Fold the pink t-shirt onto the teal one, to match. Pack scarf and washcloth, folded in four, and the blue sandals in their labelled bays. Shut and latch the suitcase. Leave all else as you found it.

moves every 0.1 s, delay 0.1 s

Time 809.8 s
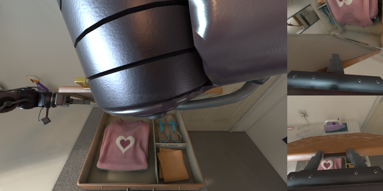C540 R495549323501572570600500499072e566482261 L431590348582545535443564552000e367548244 E500540

hold
R502500498500500500497
R501499499500500500497
R501499499
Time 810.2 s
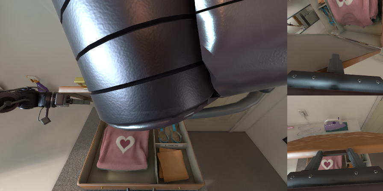C540 R495549322500572570600500499066e566482262 L431590348582545535443564552000e367548244 E500540

hold
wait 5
R501500500
hold
hold
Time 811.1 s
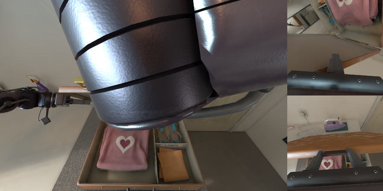C540 R495549323500572570600500499066e566482262 L431590348582545535443564552000e367548244 E500540

hold
R501499498500500500494
hold
hold
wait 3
